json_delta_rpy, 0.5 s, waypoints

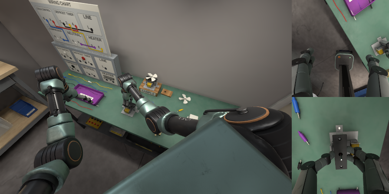R 597 -179 927, -1 1 -100, -60 80 2, 25, tips 0 -21 144, 12 22 146, -12 22 146. L 620 117 1078, 0 0 -100, 0 -100 0, 126, tips 0 75 145, 12 -74 147, -12 -74 147. Base. Camera 122 -39 1621, 53 -31 -79, -51 -86 0

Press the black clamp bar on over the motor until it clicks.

{"right": {"position": {"x": 0.0, "y": 0.0, "z": 2.0}, "rotation": {"roll": 0.6, "pitch": 0.0, "yaw": 0.5}, "grip": 0.28, "thumb": {"thumb_x": 0.0, "thumb_y": -5.8, "thumb_z": 0.7}, "index": {"index_x": 0.0, "index_y": 5.9, "index_z": 0.5}, "middle": {"middle_x": 0.0, "middle_y": 5.9, "middle_z": 0.5}}, "left": {"position": {"x": -1.5, "y": -0.2, "z": 0.7}, "rotation": {"roll": 0.0, "pitch": -0.1, "yaw": 0.0}}}
